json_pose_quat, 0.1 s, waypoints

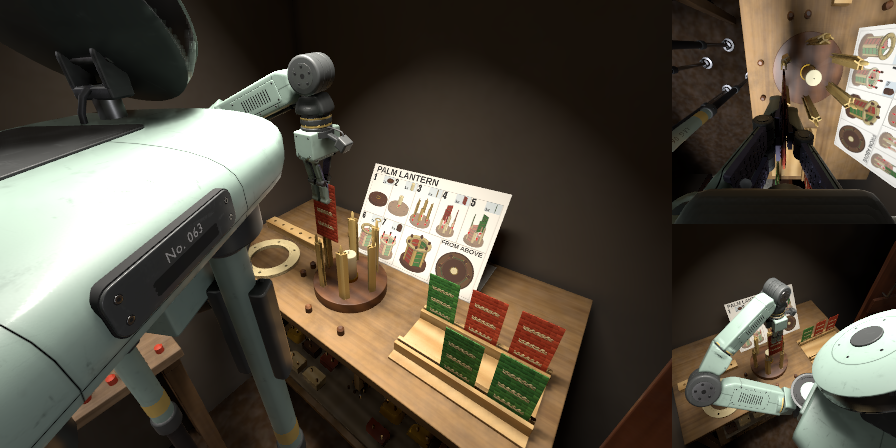R 455 -153 332, 0 0 -100, 86 -51 0, 3. Base. Camera -148 -327 631, 83 21 -52, 20 -98 -7
{"arm": {"position": [0.455, -0.153, 0.332], "rotation": [0.001, -0.869, -0.495, -0.002], "gripper": 0.003}, "base": [0.000, 0.000, 0.000]}

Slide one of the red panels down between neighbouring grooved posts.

{"arm": {"position": [0.455, -0.152, 0.307], "rotation": [0.000, -0.866, -0.500, 0.000], "gripper": 0.000}}
